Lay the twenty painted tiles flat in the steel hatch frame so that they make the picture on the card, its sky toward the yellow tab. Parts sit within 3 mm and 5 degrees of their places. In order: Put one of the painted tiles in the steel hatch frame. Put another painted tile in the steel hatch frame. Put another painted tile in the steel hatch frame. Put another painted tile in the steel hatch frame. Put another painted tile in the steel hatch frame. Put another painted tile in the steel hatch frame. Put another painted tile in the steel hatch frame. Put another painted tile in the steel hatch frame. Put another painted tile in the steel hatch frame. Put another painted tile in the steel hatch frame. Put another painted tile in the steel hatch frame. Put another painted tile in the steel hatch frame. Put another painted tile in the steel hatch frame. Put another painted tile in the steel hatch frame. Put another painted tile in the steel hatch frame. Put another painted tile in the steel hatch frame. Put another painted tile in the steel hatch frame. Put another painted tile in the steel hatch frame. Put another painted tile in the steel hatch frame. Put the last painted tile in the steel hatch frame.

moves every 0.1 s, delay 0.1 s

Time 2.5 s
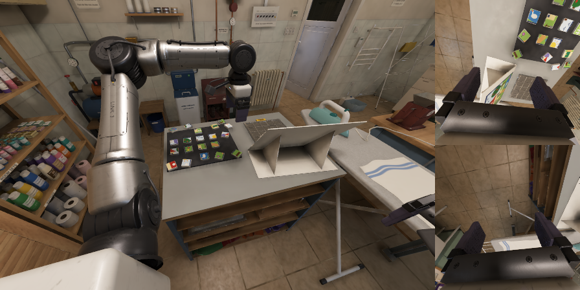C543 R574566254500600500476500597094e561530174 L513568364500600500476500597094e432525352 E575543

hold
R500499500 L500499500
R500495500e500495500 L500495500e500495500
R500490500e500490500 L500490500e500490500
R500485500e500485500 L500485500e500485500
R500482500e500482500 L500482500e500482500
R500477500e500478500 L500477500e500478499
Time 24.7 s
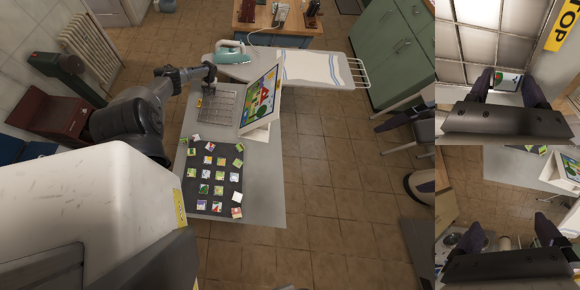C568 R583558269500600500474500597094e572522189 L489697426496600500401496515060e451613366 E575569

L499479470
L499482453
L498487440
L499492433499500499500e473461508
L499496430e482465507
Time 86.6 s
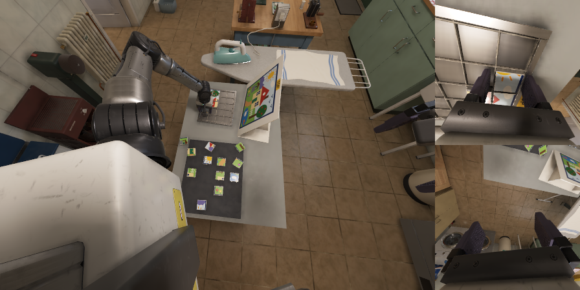C568 R583558269500600500474500597094e572522189 L484699390496600501401496515060e437590373 E575569

L501487493
L503480482500503499500
L505478466500506499500
L506482449499509499500
L508488438499511499500
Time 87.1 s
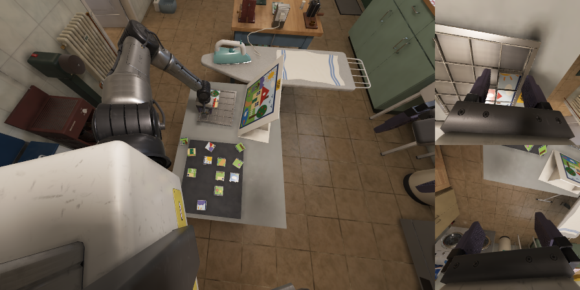C568 R583558269500600500474500597094e572522189 L485692380497600501402497521060e438579376 E575569

L510494433499512499500
L510498430499512499500
L510500429499511499500
L510501431500511499500
L510503437500510499500
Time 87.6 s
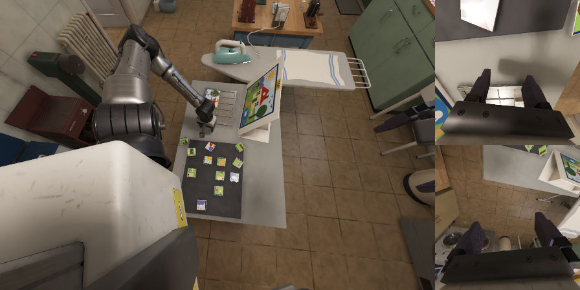C568 R583558269500600500474500597094e572522189 L490689346499600500408499540060e435592372 E575569

L508504448499509499500
L505505464499506500500
L502505481500504500500
L501505492
L500504498
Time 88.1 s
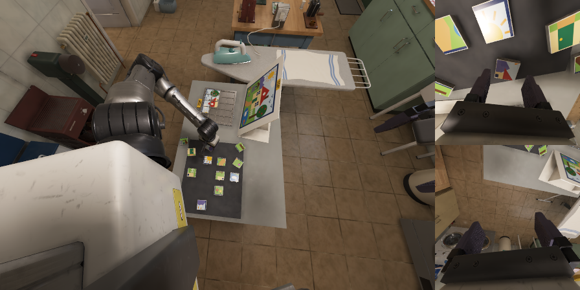C568 R583558269500600500474500597094e572522189 L493691326500600500414500551060e434606366 E575569

L500503500
hold
L500501500
hold
hold
hold
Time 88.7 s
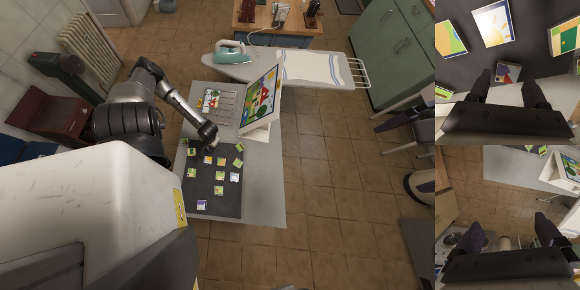C568 R583558269500600500474500597094e572522189 L493693325500600500414500551060e434607366 E575569

L500506501
L501512501
L501514501
L500512500
L499509501
L500505500
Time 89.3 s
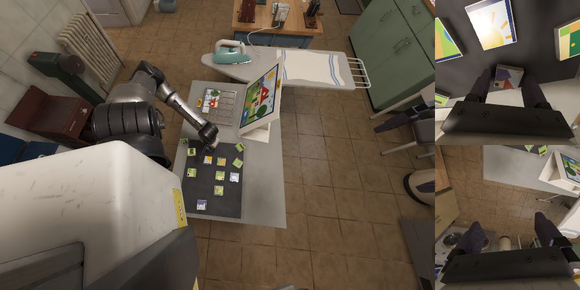C568 R583558269500600500474500597094e572522189 L493698326500600500414500551060e434610364 E575569

L500502500
hold
hold
L500500500499500500476
hold
L500500500500500500500
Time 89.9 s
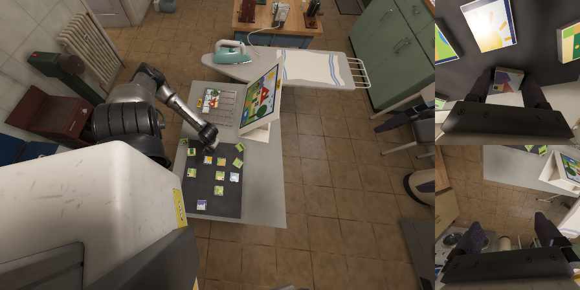C568 R583558269500600500474500597094e572522189 L493699326500600499414500551060e434611364 E575569

hold
hold
hold
hold
hold
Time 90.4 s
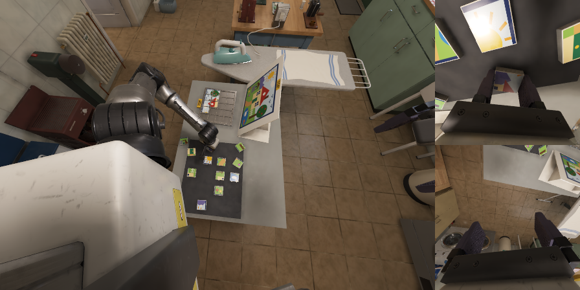C568 R583558269500600500474500597094e572522189 L493699326500600500414500551045e434611364 E575569

L500496503
L500488507
L501482520500497501500
L502481535501494502500
L503484550502491504500
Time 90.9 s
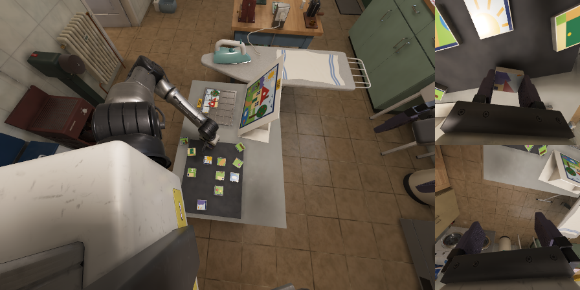C568 R583558269500600500474500597094e572522189 L493693333499600500412499547045e435603368 E575569

L504489560502489504500
L504494566502488504500
L504498568502488504500
L504500567502489505500
L504501566502489505500
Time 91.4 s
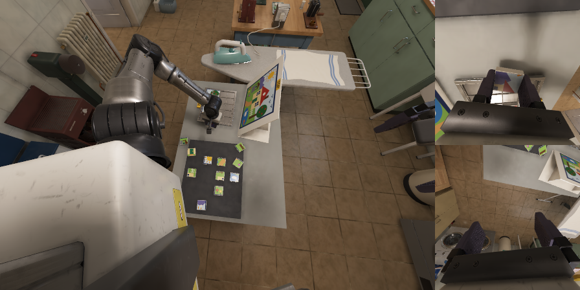C568 R583558269500600500474500597094e572522189 L495690366491600502405490529045e438591373 E575569

L504502560502489504500
L502505549501491504500
L501506533501494503500
L501506517
L501505507501499500500
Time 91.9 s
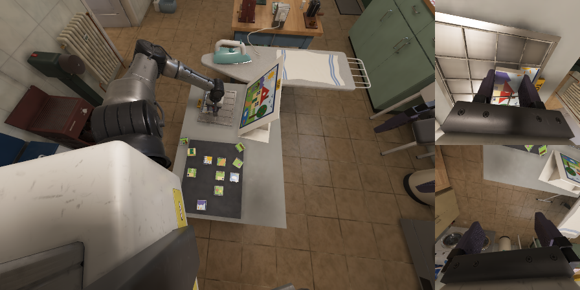C568 R583558269500600500474500597094e572522189 L496692388485599502402485515045e441595372 E575569

L500505502
hold
L499501500
hold
hold
